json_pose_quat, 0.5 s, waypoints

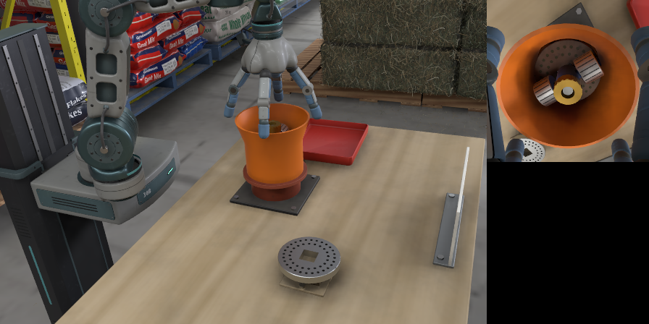R 487 50 198, 0 0 -100, 98 18 0, 160, tips 0 -93 158, 93 0 158, 0 93 158, -93 0 158. Base. Camera 826 -833 605, -37 79 -48, 92 38 -8
{"arm": {"position": [0.487, 0.050, 0.198], "rotation": [0.000, -0.642, -0.767, 0.001], "gripper": 0.160, "thumb": [0.000, -0.093, 0.158], "index": [0.093, 0.000, 0.158], "middle": [0.000, 0.093, 0.158], "ring": [-0.093, 0.000, 0.158]}, "base": [0.000, 0.000, 0.000]}

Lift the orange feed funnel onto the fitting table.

{"arm": {"position": [0.486, 0.050, 0.180], "rotation": [0.001, -0.642, -0.767, 0.000]}}
